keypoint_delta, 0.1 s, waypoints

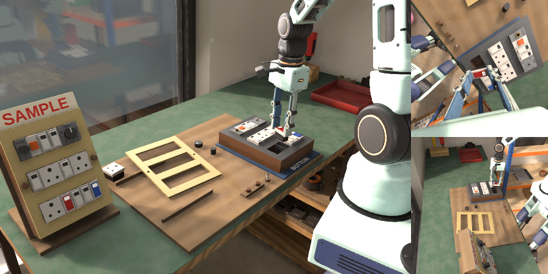R 228 474 928, 0 100 0, -47 0 88, 43. Base. Camera 611, 1 49 87, 100 -2 0

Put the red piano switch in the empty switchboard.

R511506512510500516492500486 B500500500
